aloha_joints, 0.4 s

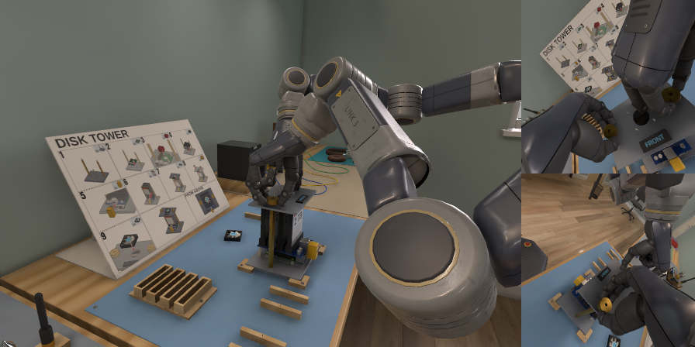R joints 21 76 -72 55 104 -87 -75, 545 -62 161, 0 0 -100, -29 96 0, 17, tips 15 30 124, 24 62 125, 6 62 125, -10 40 61, -21 40 55. L joints 17 55 -60 94 21 -96 51, 544 54 160, -1 0 -100, -100 -4 1, 16, tips 16 -30 124, 24 -61 125, 6 -62 125, -10 -40 61, -21 -39 55. Torso joints 587. Base. Camera 339 552 362, 41 -87 -27, -90 -43 2
[0.290, 0.954, -1.042, 1.642, 0.360, -1.674, 0.891, 0.17, 0.016, -0.030, 0.124, 0.024, -0.061, 0.125, 0.006, -0.062, 0.125, -0.010, -0.040, 0.061, -0.021, -0.039, 0.055, 0.371, 1.331, -1.251, 0.968, 1.813, -1.525, -1.307, 0.18, 0.015, 0.030, 0.124, 0.024, 0.062, 0.125, 0.006, 0.062, 0.125, -0.010, 0.040, 0.061, -0.021, 0.040, 0.055, 0.587, 0.000, 0.000, 0.000]

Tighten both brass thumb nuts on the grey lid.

[0.479, 0.990, -1.024, 1.549, 0.942, -1.364, -0.048, 0.01, 0.016, -0.047, 0.119, 0.023, -0.053, 0.122, 0.006, -0.055, 0.122, -0.010, -0.040, 0.058, -0.020, -0.039, 0.053, 0.611, 1.297, -1.381, 1.445, 1.459, -1.099, -0.316, 0.01, 0.017, 0.049, 0.118, 0.022, 0.052, 0.122, 0.005, 0.052, 0.121, -0.010, 0.040, 0.058, -0.021, 0.040, 0.052, 0.586, 0.000, 0.000, 0.000]
